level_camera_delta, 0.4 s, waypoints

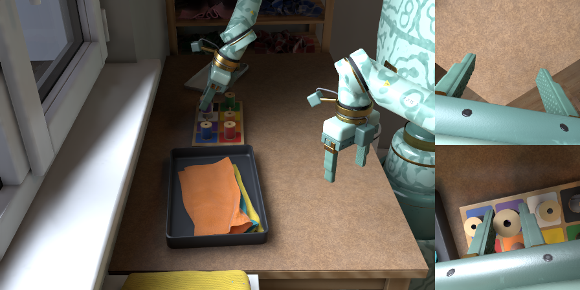R -53 622 1175, -45 89 1, 2 0 100, 29. L 248 588 811, 1 100 0, 82 -1 57, 80. Base. Camera 715, -1 54 84, 100 3 0

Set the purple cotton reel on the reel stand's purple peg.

R501517499501500501495 L500500500 B500500500
